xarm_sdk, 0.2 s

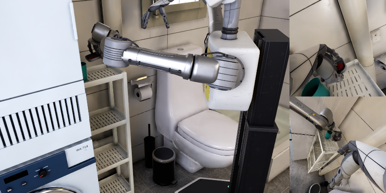R 396 -285 1252, 0 0 -100, 100 0 0, 104, tips 9 -10 133, 25 112 135, 7 113 135, -11 113 131. L 713 -246 1102, 4 -33 -94, -70 66 -26, 31, tips 14 -21 133, 27 -93 137, 5 -45 121, -13 -92 134. Camera 203 1113 1534, 17 -88 -44, -98 -17 -3
right.set_servo_cartesian([396.1, -284.5, 1251.8, -180.0, -0.2, 89.9])
right.set_gripper_position(850)
right.move_thumb(8.8, -9.9, 133.1)
right.move_index(24.9, 112.2, 134.9)
right.move_middle(6.5, 112.7, 135.3)
right.move_ring(-11.4, 113.1, 131.4)
left.set_servo_cartesian([713.1, -245.6, 1102.5, -164.4, -12.1, -136.7])
left.set_gripper_position(258)
left.move_thumb(13.9, -21.3, 132.9)
left.move_index(27.2, -93.4, 136.8)
left.move_middle(5.2, -44.5, 121.1)
left.move_ring(-12.6, -92.3, 133.6)

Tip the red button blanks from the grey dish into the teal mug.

right.set_servo_cartesian([396.4, -284.8, 1251.6, -180.0, -0.1, 89.9])
left.set_servo_cartesian([740.1, -239.8, 1123.6, -155.9, -18.0, -137.9])
left.set_gripper_position(137)
left.move_thumb(15.7, -31.9, 130.9)
left.move_index(26.9, -88.7, 137.3)
left.move_middle(5.5, -45.3, 121.1)
left.move_ring(-12.3, -87.3, 133.5)
